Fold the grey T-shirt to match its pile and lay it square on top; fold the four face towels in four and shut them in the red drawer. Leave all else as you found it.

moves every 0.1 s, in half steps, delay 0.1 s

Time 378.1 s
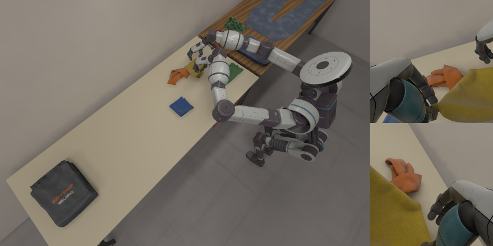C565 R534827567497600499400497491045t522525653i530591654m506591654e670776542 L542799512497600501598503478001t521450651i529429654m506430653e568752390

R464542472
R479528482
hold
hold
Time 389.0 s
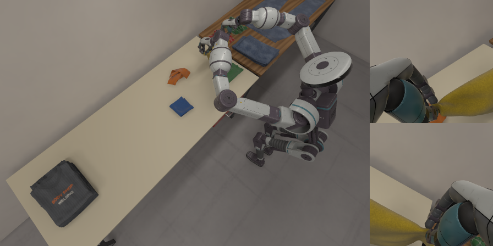C565 R593775584498600503433496574000t520550651i529570654m506569653e727740574 L550774537498600503573504432001t522451651i529429654m506430653e571744404

R434508546 L433508548e510500550
R433510548 L433508550
R436504546 L435504548500500502500
R438504546 L438504546
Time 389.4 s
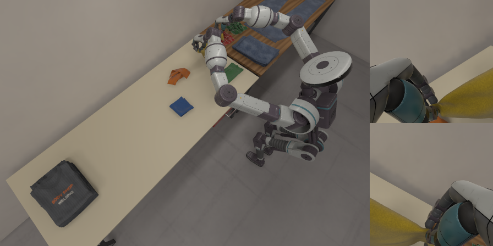C565 R581777593499600502433498574000t520550651i529570654m506569653e716740570 L537775546499600502573503432001t522451651i529429654m506430653e573745413

R438502546 L438504546
R436506546502500502500 L436506546
R434508546e459510481 L436506546e527500569
R440508541e426506455 L440508541e532502566
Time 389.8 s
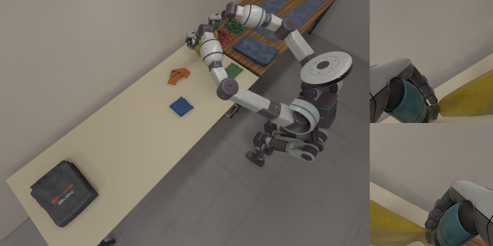C565 R568777602498600502433498574000t520550651i529570654m506569653e701743564 L524776555499600502573502432001t522451651i529429654m506430653e577747427

R471522515 L475520518e509506522
R503538484 L512538492
R530546477 L525546470
R535544471 L536544469
